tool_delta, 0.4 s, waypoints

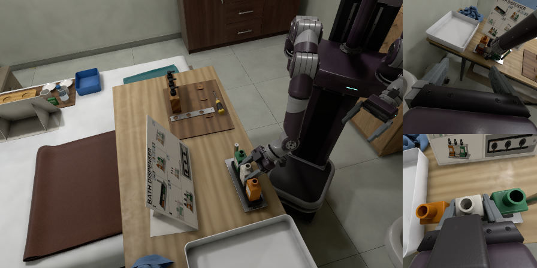R 115 958 594, -73 66 -20, -26 1 97, 60. L 496 739 618, -72 55 -43, -52 0 85, 94. Base. Camera 1062, -5 76 65, 100 7 0

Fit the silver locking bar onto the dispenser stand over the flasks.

R500500483 L500500500500500500500 B500500500
